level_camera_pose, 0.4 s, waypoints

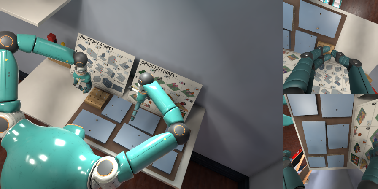R 133 1051 681, 1 100 0, 41 -1 91, 126, tips 0 -102 126, 12 101 129, -12 100 130. L -187 1031 752, 0 100 0, -99 0 17, 0, tips 0 9 145, 12 -9 147, -12 -5 146. Base. Camera 1284, 11 80 58, 99 -13 0
R533763420501600500541499591126t500500500i500500500m500500500 L453758438500600500401500517000t500500500i500500500m500500500 B500500500

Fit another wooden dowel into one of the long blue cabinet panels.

R531778423500600500541500591126t500510508i500489506m500490506 L456766430501600499416501555000t500498499i500504499
